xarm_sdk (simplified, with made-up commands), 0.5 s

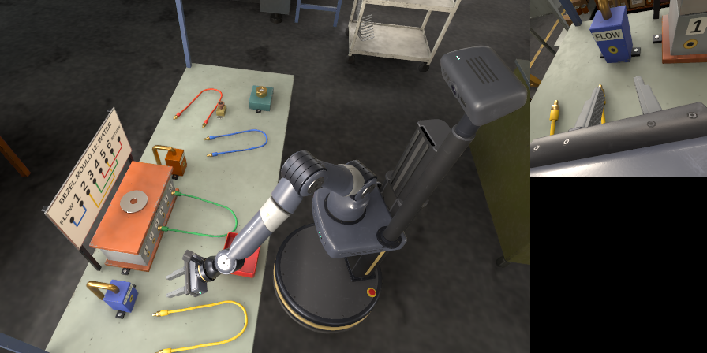R 713 239 938, 84 2 -54, 2 -100 0, 45. Base. Camera 523 639 1975, -13 -60 -79, -99 16 4
arm.set_servo_cartesian([713.0, 238.7, 937.9, -179.5, -57.6, 0.8])
arm.set_gripper_position(350)
base.move(0.0, 0.0, 0.0)

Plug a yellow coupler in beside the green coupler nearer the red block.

arm.set_servo_cartesian([715.9, 285.4, 904.2, -180.3, -57.0, 4.7])
base.move(-0.1, 0.0, 0.0)
